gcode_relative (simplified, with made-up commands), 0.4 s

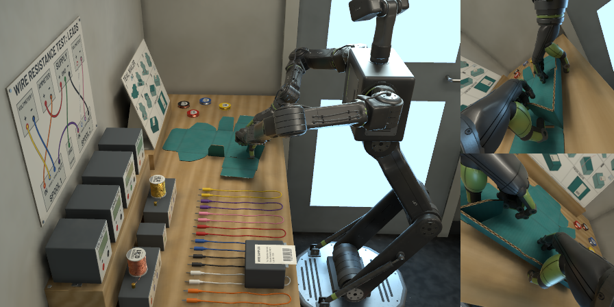R 399 -174 14, -2 0 -100, 99 -13 -2, 64, tips 15 22 124, 22 106 124, 5 94 121, -13 106 121, -29 104 102. L 457 -62 27, 8 -28 -96, -25 92 -30, 29, tips 16 -16 107, 16 -77 107, 6 -43 74, -10 -40 66, -22 -39 59. Base. Camera 486 1631 1051, 2 -85 -53, -100 -3 0

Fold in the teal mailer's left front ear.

T1 G91 G1 X0.0 Y0.0 Z0.0 A0.0 B0.0 C0.0 S48.6
T1 M100 (index) -1.5 -0.1 0.0
T1 M100 (middle) -2.0 0.7 -0.8
T2 G91 G1 X-13.4 Y-18.0 Z-4.5 A-0.2 B0.2 C-12.7 S28.9
